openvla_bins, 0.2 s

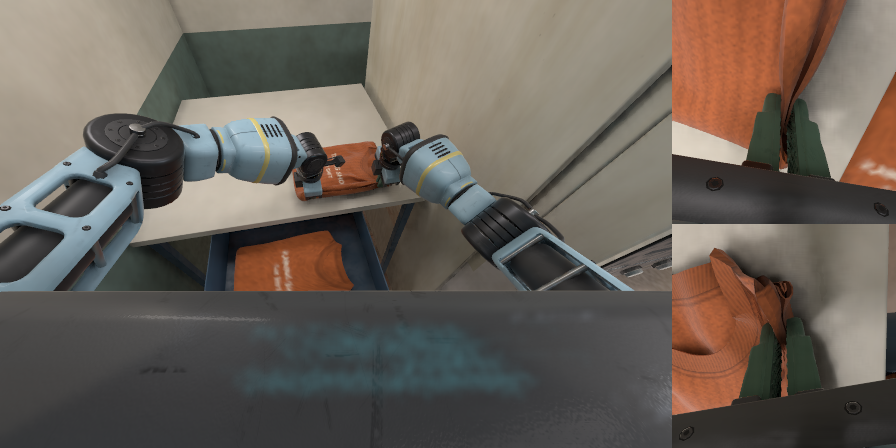R 147 -139 758, -5 32 95, 19 93 -30, 6. L -76 -98 728, -6 32 95, 18 94 -30, 7. Base. Head 0 54. Camera 713, 0 -58 -81

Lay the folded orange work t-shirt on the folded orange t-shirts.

123 131 122 128 128 128 9 123 131 121 128 128 128 11 128 128 128 128 128
